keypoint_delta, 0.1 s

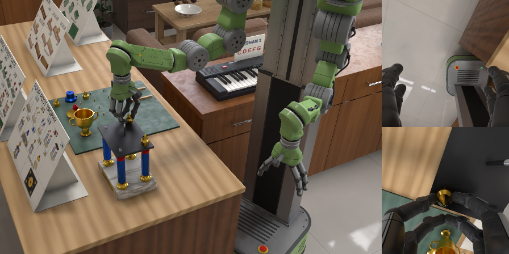R -198 984 1440, 3 100 -2, -64 0 -77, 19, tips 17 -19 145, 18 17 145, -18 4 140, -18 -6 140. L 346 1048 1196, 0 100 0, -78 0 63, 126, tips 18 74 147, 18 -74 147, -18 -74 147, -18 74 147. Base. Camera 1956, 2 58 82, 100 -4 0

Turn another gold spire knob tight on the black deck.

R502499502492500487506500513t501523490i500468483m500482490r500518490 L500500500 B500500500
